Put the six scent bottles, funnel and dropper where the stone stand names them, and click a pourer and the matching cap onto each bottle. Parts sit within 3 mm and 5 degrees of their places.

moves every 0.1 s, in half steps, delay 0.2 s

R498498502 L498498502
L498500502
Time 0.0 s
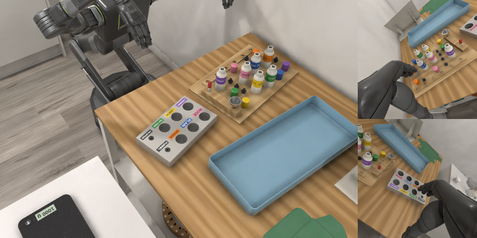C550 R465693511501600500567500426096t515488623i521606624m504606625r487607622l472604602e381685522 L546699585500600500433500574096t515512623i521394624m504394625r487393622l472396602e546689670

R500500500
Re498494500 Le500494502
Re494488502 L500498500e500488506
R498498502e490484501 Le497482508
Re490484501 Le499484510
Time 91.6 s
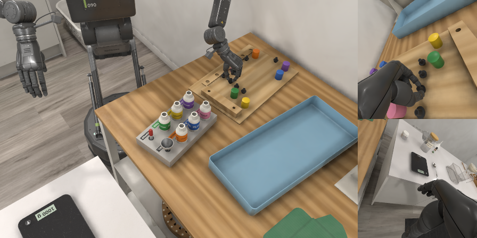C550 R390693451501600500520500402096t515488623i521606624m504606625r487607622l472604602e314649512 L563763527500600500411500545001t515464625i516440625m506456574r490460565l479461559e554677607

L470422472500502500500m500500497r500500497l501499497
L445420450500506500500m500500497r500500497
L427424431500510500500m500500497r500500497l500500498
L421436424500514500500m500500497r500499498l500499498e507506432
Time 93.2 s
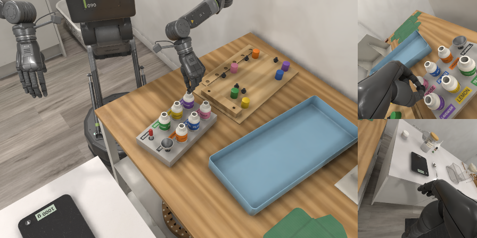C550 R390693451501600500520500402096t515488623i521606624m504606625r487607622l472604602e314649512 L511727476501600499448502585000t515463624i516440625m507456566r490458559l479459553e548677563

L411482418498518500500e438490411
L417494424498512500500e437496419
L442514446
L470534474500502500500
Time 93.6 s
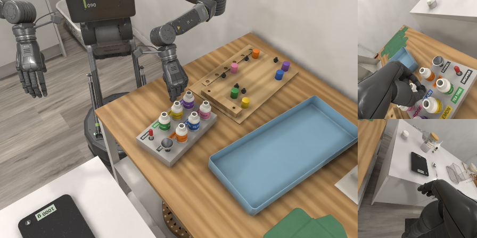C550 R390693451501600500520500402096t515488623i521606624m504606625r487607622l472604602e314649512 L494723460501600498460502592000t515463624i516440625m507456566r490458559l479459553e538675546

L492526493
hold
hold
hold
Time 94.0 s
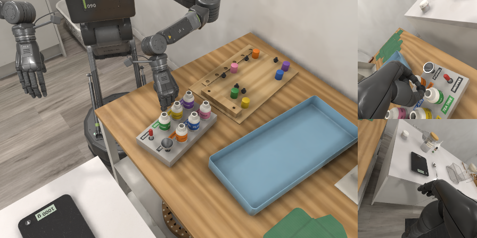C550 R389693451501600500520500402096t515488623i521606624m504606625r487607622l472604602e314649512 L488728454501600498462502592000t515463624i516440625m507456566r490458559l479459553e531677538

hold
hold
hold
L504500504
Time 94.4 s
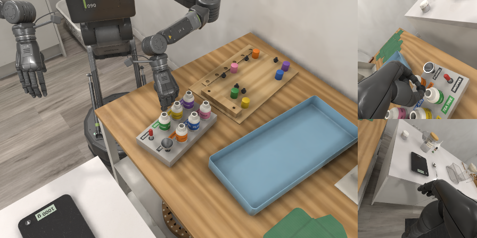C550 R389693451501600500520500402096t515488623i521606624m504606625r487607622l472604602e314649512 L488728454501600498462502592000t515463624i516440625m507456566r490458559l479459553e531677538

hold
hold
hold
L498506504
L496516504
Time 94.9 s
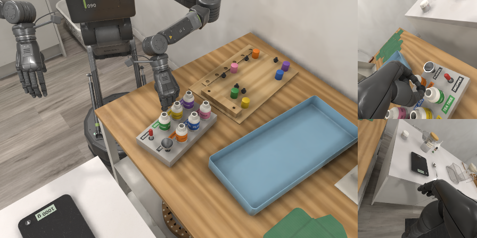C550 R389693451501600500520500402096t515488623i521606624m504606625r487607622l472604602e314649512 L489728454501600498462502592000t515463624i516440625m507456566r490458559l479459553e531678538

L498522504
L500520502
L502518502
L500518502
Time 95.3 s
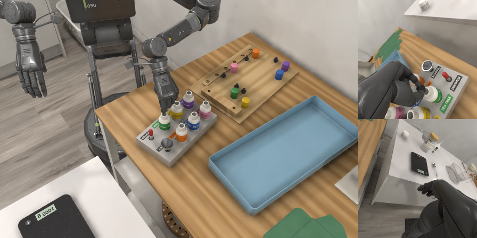C550 R389693451501600500520500402096t515488623i521606624m504606625r487607622l472604602e314649512 L488732455501600498462502592000t515463624i516440625m507456566r490458559l479459553e531679538

L500516502
L500512502
L500508502
hold
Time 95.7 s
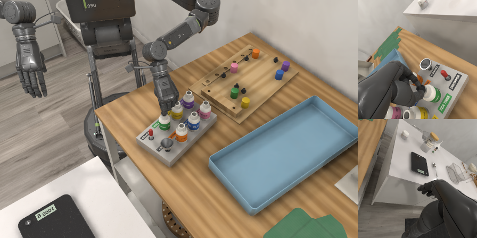C550 R389693451501600500520500402096t515488623i521606624m504606625r487607622l472604602e314649512 L488735455501600498462502592000t515463624i516440625m507456566r490458559l479459553e531681538

hold
hold
hold
hold
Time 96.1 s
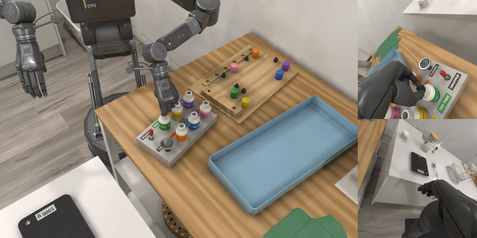C550 R389693451501600500520500402096t515488623i521606624m504606625r487607622l472604602e314649512 L488736455501600498462502592000t515463624i516440625m507456566r490458559l479459553e531682538

hold
L500506502t501490497i502510497
L500514502t501484494i502516494m500499499r500499499l500500499
L500522502t501483494m500499498r500499498
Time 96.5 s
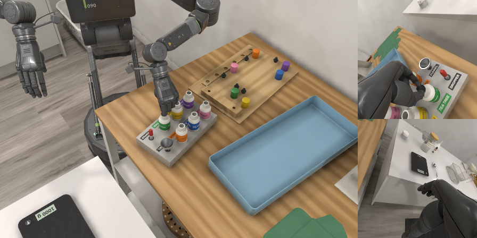C550 R389693451501600500520500402096t515488623i521606624m504606625r487607622l472604602e314649512 L488736455501600498462502592000t515463624i516440625m507456566r490458559l479459553e531682538

L502530502t502484494m500499498l500499498
L502534502m500500498
L502538502r500499499e498508500
hold
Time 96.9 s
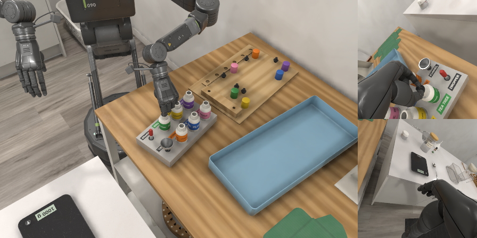C550 R389692451501600500520500402096t515488623i521606624m504606625r487607622l472604602e314649512 L488737454501600496462504592000t514463624i516441625m507455564r490458557l478458551e531683538

hold
hold
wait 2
L502520504
L502506504t502488496i502512496
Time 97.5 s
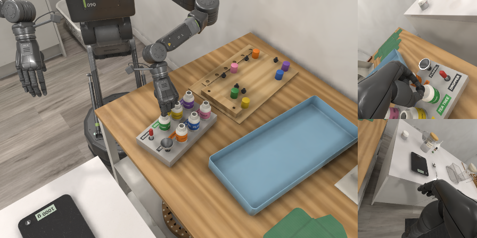C550 R389692452501600500520500402096t515488623i521606624m504606625r487607622l472604602e314649512 L488737454501600495462505592000t514463624i516441624m507455563r490457556l478458551e531682538

L502498502t501496499i501504499
L502494502t500501500i500499500
L502492504502500502500t500501500
L502490506t500499500i500501500
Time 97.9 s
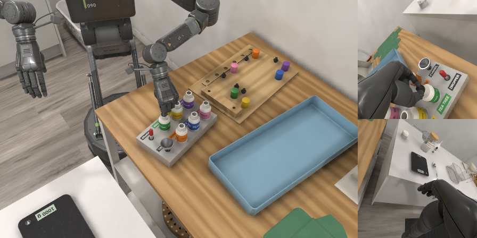C550 R389693450501600500520500402096t515488623i521606624m504606625r487607622l472604602e314649512 L488737454501600498462503592001t515463624i516441625m507455563r490457556l478458551e531682538

L504470506t500500499i500500499
L513450511t500503500i500497500
L542446527500496500500
L573462547500492500500t500506501m500502503r500500503l500500502e548478555
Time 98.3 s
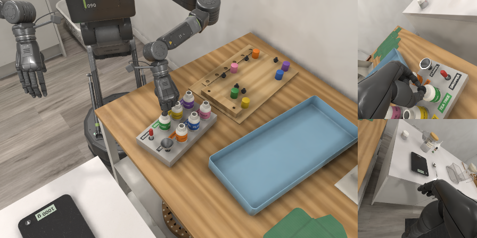C550 R389693451501600500520500402096t515488623i521606624m504606625r487607622l472604602e314649512 L488734455500600498462502592002t515464624i516440624m507455563r490457556l478458551e531681539

L596484563500486500500i499499500m500501507r500502506l501502505e557484572
L602500567500482500500m500501509r500501504l500501503
L602516567502476500500i499499500r500502505l501502505
L600522565502472500500m499500505r500502504l500501504
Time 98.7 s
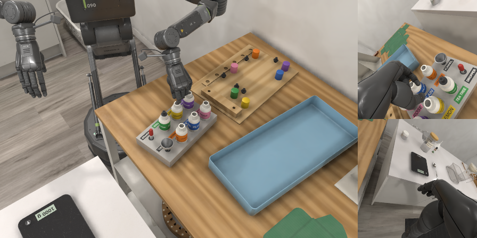C550 R389693451501600500520500402096t515488623i521606624m504606625r487607622l472604602e314649512 L502727464501600498456502590008t514470624i515436625m507457568r490458560l478459554e539677548

L600526565502468500500
L600526563500466500500r500500502
L598528563500464500500m500499501l501500501e525500568
L596530563502464500500r500500501
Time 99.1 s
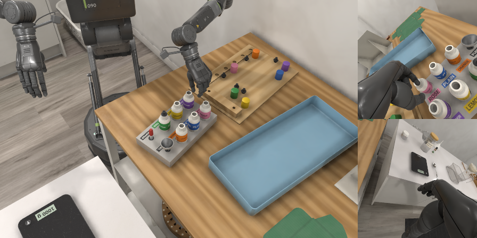C550 R390693451501600500520500402096t515488623i521606624m504606625r487607622l472604602e314649512 L522732476501600499440501580009t514471625i515435625m506457574r490460565l478461559e548678563

L598532563502464500500r500500501
L598532563502466500500
L596530563500466500500
L596530563500470500500
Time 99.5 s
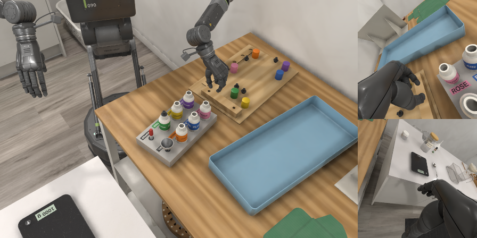C550 R390693451501600500520500402096t515488623i521606624m504606625r487607622l472604602e314649512 L541738488500600500422501563010t514471625i515435625m506456574r490460566l479461559e552679575

L596532563500474500500
L598532565500476500500
L592534563500482500500
L584534556500488500500
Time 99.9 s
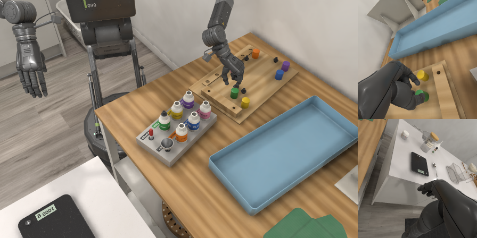C550 R390693451501600500520500402096t515488623i521606624m504606625r487607622l472604602e314649512 L560745500500600500412500547010t514471625i515435625m506456574r490460566l479461559e554679587

L563536542
L538532527
L515520511
hold
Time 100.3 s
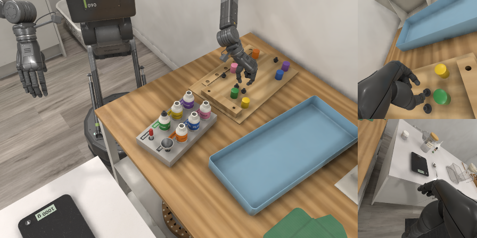C550 R390693451501600500520500402096t515488623i521606624m504606625r487607622l472604602e314649512 L575752510499600500408500540010t514471625i515435625m506456574r490460566l479461559e554679595

hold
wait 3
L496496500
hold
hold
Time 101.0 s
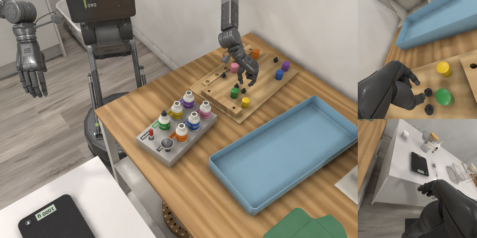C550 R390693451501600500520500402096t515488623i521606624m504606625r487607622l472604602e314649512 L576754511500600500408500540010t514471625i515435625m506456574r490460566l479461559e554679596

hold
L496514500500498500500
L496532500
L498540502e499506480
L500534502t501497500i500501501
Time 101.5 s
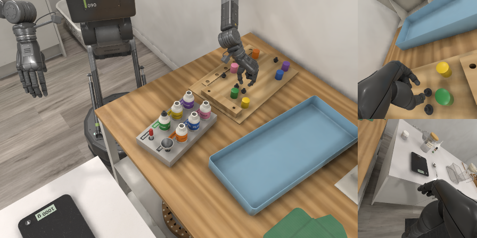C550 R390693451501600500520500402096t515488623i521606624m504606625r487607622l472604602e314649512 L576755510500600500408500540010t514471625i515435625m506456574r490460566l479461559e554679596

L500522500t500494500i500503501
L498516502i500504500
L498506502t500495500i501507500
L498500502t500495500i501507500
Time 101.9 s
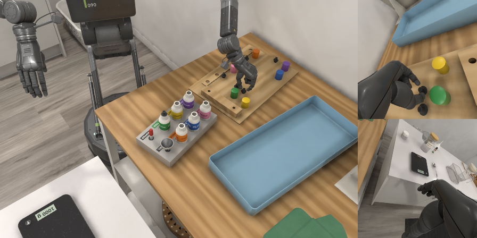C550 R390693451501600500520500402096t515488623i521606624m504606625r487607622l472604602e314649512 L576762510500600500408500540007t515468625i515436626m506456574r490460566l479461559e554681593

Lt501495500i501506500
Lt501496498i501504498m500500499r500500499
Lt501493497i501506497m500500497r500500497l500500498
L498494500
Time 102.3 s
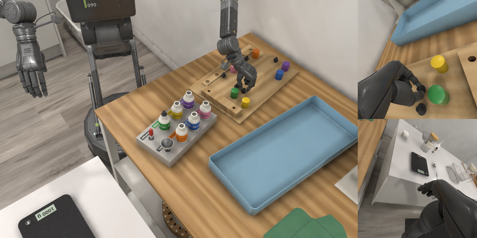C550 R390693451501600500520500402096t515488623i521606624m504606625r487607622l472604602e314649512 L576763510500600500408500540001t515465625i516441627m506456574r490460566l479461559e554681593

L498470500t501490498i501509498m500500497r500500497l500500497
L494442496m500500497r500500497
L479416483t500491498m500500497r500500497l500500498
L460406465500504500500m500500497r500500497l500499498
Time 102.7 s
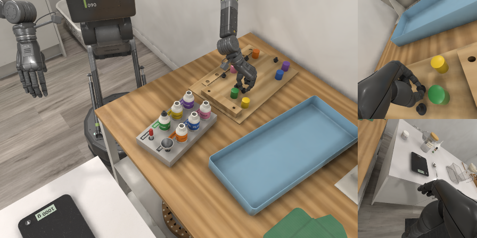C550 R390693451501600500520500402096t515488623i521606624m504606625r487607622l472604602e314649512 L576762510500600500408500540000t515464624i516441626m506456572r490460563l479461557e554681593

L442410446500508498500
L428426433500512498500m500500497r500499498l500499498
L419442422500516500500
L417452420500520500500e491492427
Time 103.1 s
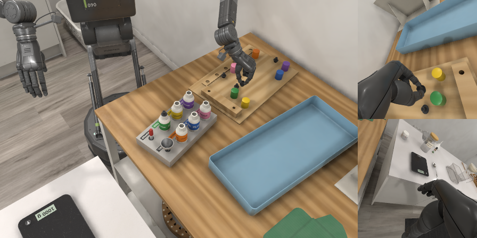C550 R390693451501600500520500402096t515488623i521606624m504606625r487607622l472604602e314649512 L570745505500600500409500542000t514463625i516441626m506456568r490460560l478460555e554678592

L415460418500524500500e489490429
L415464418500528498500t502492498m500500499r500499499
L411470418500532500500
L413474418498534500500
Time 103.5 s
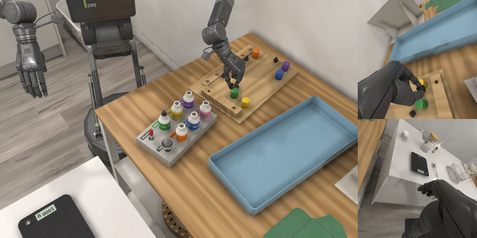C550 R390693451501600500520500402096t515488623i521606624m504606625r487607622l472604602e314649512 L555736489501600500415501553000t514463625i516441626m506456566r490459559l478459553e553677579

L411476418498536500500
L413478418498536498500
L411478418498534500500
L411478418498530500500e457492421
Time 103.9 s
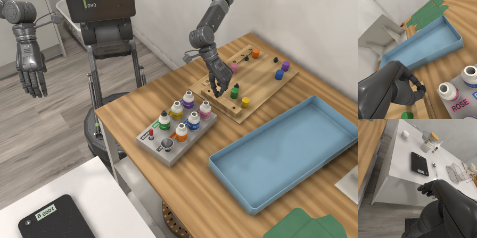C550 R390693451501600500520500402096t515488623i521606624m504606625r487607622l472604602e314649512 L538731473501600500429501570000t515464625i516441626m506456565r490458558l478459553e549677565

L412480416498526500500
L412480416498524498500
L413484418498518500500
L419488424498512500500
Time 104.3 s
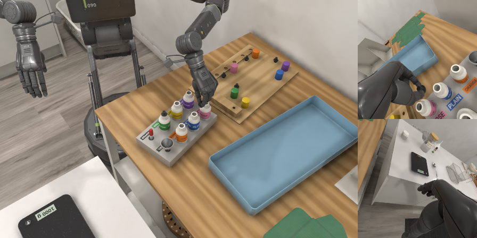C550 R390693451501600500520500402096t515488623i521606624m504606625r487607622l472604602e314649512 L521727456501600499445502583000t515464625i516441626m506456565r490458558l478459553e541676550

L441504448498506500500
L466518472
L491518491
hold
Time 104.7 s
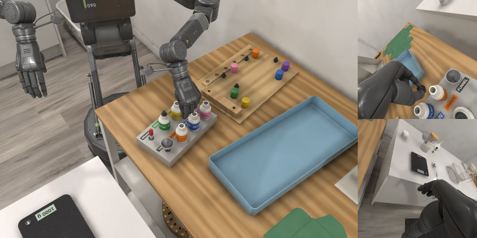C550 R389693451501600500520500402096t515488623i521606624m504606625r487607622l472604602e314649512 L506726441501600498453502588000t515464625i516441626m506456565r490458558l478459553e529677536

hold
hold
hold
hold
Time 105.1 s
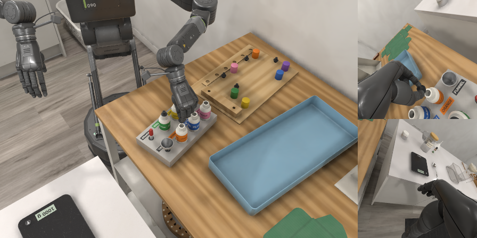C550 R390693451501600500520500402096t515488623i521606624m504606625r487607622l472604602e314649512 L505728440501600498453503588000t515464625i516441626m506456565r490458558l478459553e527678535

hold
L502498504
hold
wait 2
L500508502500500502500e500498500
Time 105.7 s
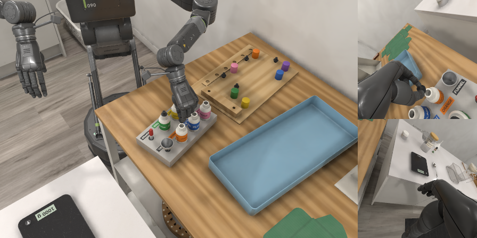C550 R389693451501600500520500402096t515488623i521606624m504606625r487607622l472604602e314649512 L505728440501600498453503588000t515464625i516441626m506456565r490458558l478459553e528678535

L500516502
L502522502
L500520502
L500520502
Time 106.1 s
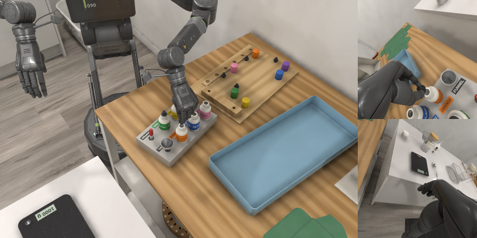C550 R389693451501600500520500402096t515488623i521606624m504606625r487607622l472604602e314649512 L505730440500600498453502588000t515464625i516441626m506456565r490458558l478459553e528678535

L500518502
L500516502
L500512502
L500508502
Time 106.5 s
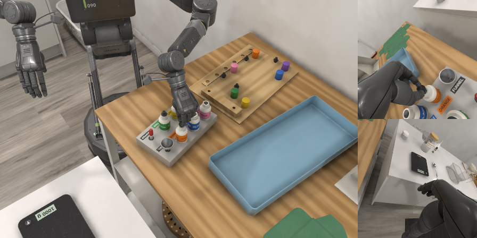C550 R389693451501600500520500402096t515488623i521606624m504606625r487607622l472604602e314649512 L505735440500600498453502588000t515464625i516441626m506456565r490458558l478459553e528680535

hold
hold
hold
L500506502t501487495i502513495
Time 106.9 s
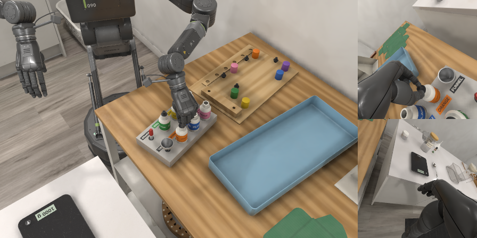C550 R389693451501600500520500402096t515488623i521606624m504606625r487607622l472604602e314649512 L505736440500600498453502588000t515464625i516441626m506456565r490458558l478459553e527681535

L500516502t502481493i503519493l500500499
L500528502m500499499r499499499l500499499
L502536504m500499498l500499498
L502542504i503519492r500499498
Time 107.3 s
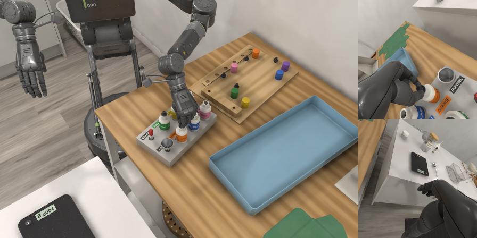C550 R389693451501600500520500402096t515488623i521606624m504606625r487607622l472604602e314649512 L505737440501600497453503588000t515463625i516442626m506456565r490458558l478459553e527682535

L502544502
L502546502
hold
hold
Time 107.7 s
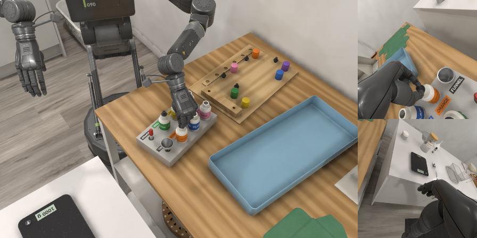C550 R389692452501600500520499402096t515488623i521606624m504606625r487607622l472604602e314649512 L504737440501600496453504588000t514462624i515441626m506455564r490457556l478458551e527683535

L504524502
L504506502t502486496i503515495m500500499
L504498502t501495499i501505499m500500499
L502494502t500501500i500499500m500500501e502488500
L502494504i500499500m500500501
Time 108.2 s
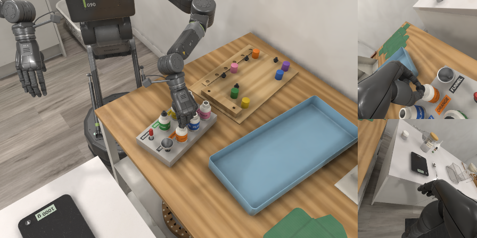C550 R389693451501600500520500402096t515488623i521606624m504606625r487607622l472604602e314649512 L504737440501600497453503588000t514462624i516441626m507455563r490457556l478458551e527683535

L500492504t500499500i500501500
L503472508t500499500i500501500
L509450513t500502499i499497499
L531446538t500508499i499494499m500500502r500500503l500501503
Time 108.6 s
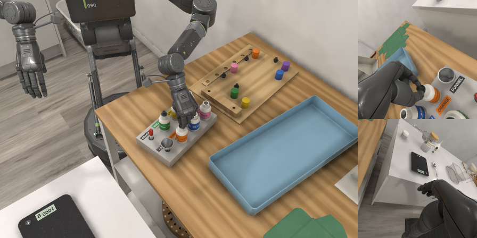C550 R389693451501600500520500402096t515488623i521606624m504606625r487607622l472604602e314649512 L505737440500600498453502588002t514464625i516439626m507455564r490457556l478458551e527681535

L552460566502498500500i499495499m500502506r500501504
L572484587502494500500t501505500i500498500m500501504r500502507l501502506
L576500591502492502500m500503505l500501503e564494585
L576516591500492502500m500501504r499500503l500500503
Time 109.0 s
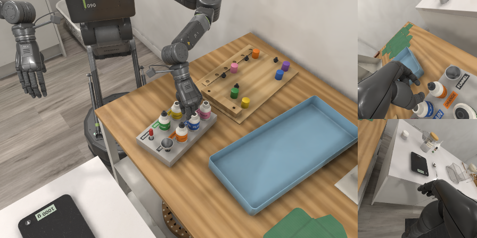C550 R389693451501600500520500402096t515488623i521606624m504606625r487607622l472604602e314649512 L510728446501600498453502588010t514470624i515435625m507455566r490458558l478459553e534678541

L572520589500490500500r500500502l500500502
L572524589502488500500r500500502
L572526589502488500500m500499502r500501503
L572528589502488500500r500500502l501500501
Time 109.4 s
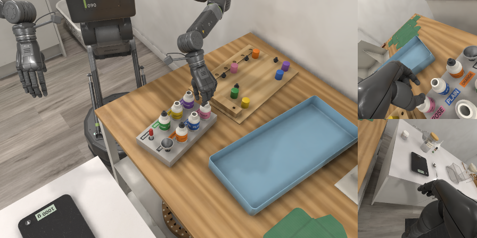C550 R390693451501600500520500402096t515488623i521606624m504606625r487607622l472604602e314649512 L524730464500600498448502585010t515471624i515434626m507458572r490459563l478460557e545678558

L570530589502486500500r500501501
L570532587502486500500m499500501
L570532587502486500500l500501501
L570532587502488500500
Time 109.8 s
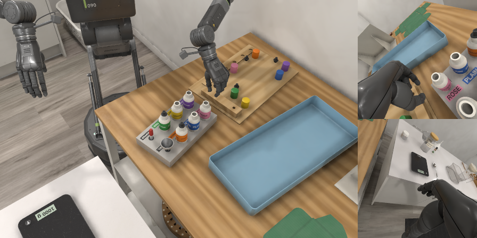C550 R390693451501600500520500402096t515488623i521606624m504606625r487607622l472604602e314649512 L538736481500600499441501581010t515471624i515435626m507457573r490459566l479460559e552679575

L570532589502488500500
L570532589502490500500
L570532587500492500500
L568534583500494500500
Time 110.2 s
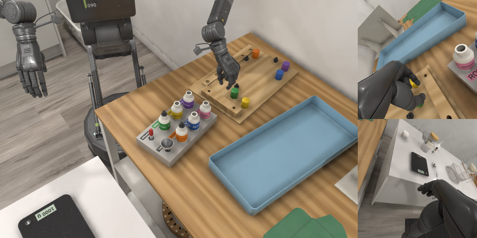C550 R390693451501600500520500402096t515488623i521606624m504606625r487607622l472604602e314649512 L552742497500600500434500575010t515471624i515435626m506457574r490460566l478461560e554678592

L563536579
L546534557
L526530534
L509520515
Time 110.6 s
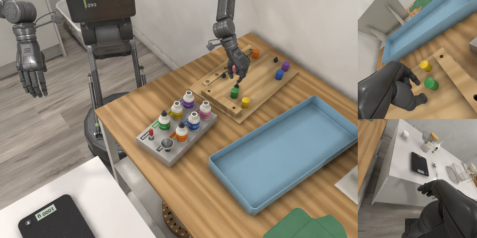C550 R390693451501600500520500402096t515488623i521606624m504606625r487607622l472604602e314649512 L566750514500600500431500572010t515471624i515435626m506457574r490460566l478461560e554676607

L502508504500498500500
hold
hold
hold
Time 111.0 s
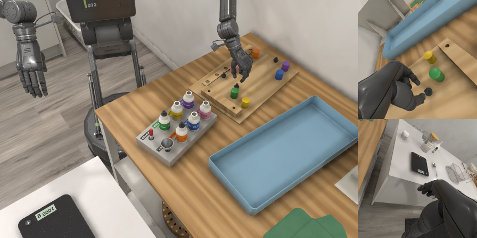C550 R390693451501600500520500402096t515488623i521606624m504606625r487607622l472604602e314649512 L569754518500600500431500572010t515471624i515435626m506457574r490460566l478461560e553675609

hold
hold
L496498498
hold
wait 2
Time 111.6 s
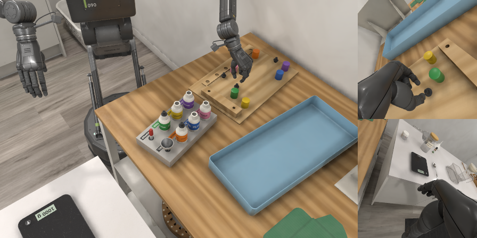C550 R390693451501600500520500402096t515488623i521606624m504606625r487607622l472604602e314649512 L569754518500600500430500572010t515471624i515435626m506457574r490460566l478461560e553675609

L498514502
L498530502
L498538502
L498532500t500498500i500503500
L498524500t500496500i500505500
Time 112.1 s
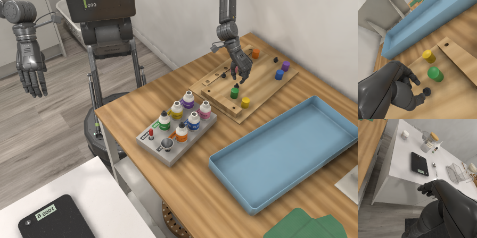C550 R390693451501600500520500402096t515488623i521606624m504606625r487607622l472604602e314649512 L569757518500600500430500572010t515471624i515435626m506457574r490460566l478461560e554676608

L498514500i500505500
L498506500t500497500i501506500
Lt500497500i501506500
Lt500497500i501506500
